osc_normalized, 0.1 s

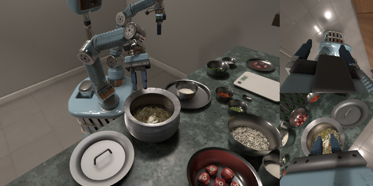R 356 -579 181, 13 -74 -66, -99 -3 -16, 29. L 424 202 117, 0 0 -100, 0 -100 0, 94. Camera 429 -1143 606, -10 77 -63, 99 9 -5

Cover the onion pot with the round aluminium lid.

[-0.101, -0.129, -0.025, 0.032, -0.060, -0.134, 0.39, 0.000, 0.000, 0.000, 0.000, 0.000, 0.000, -1.00]
